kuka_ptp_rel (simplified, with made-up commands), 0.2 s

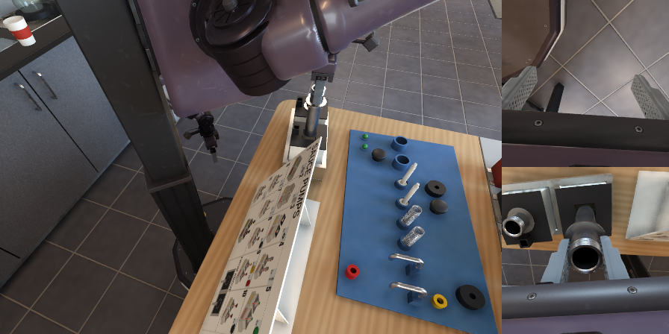R joints 118 25 -108 134 -68 14 51, 302 -63 1057, 0 0 -100, -55 -84 0, 33. L joints -38 4 16 68 -15 -31 -3, 60 330 544, 0 0 -100, 0 100 0, 110. Torso joints 810. Base. Camera -48 -532 1478, 20 59 -78, 93 -36 -3

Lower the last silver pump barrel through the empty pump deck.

R: PTP_REL {A1 -1.38, A2 -0.71, A3 -1.14, A4 -0.44, A5 0.53, A6 -1.98, A7 -0.13}
R: GRIP(28.8)
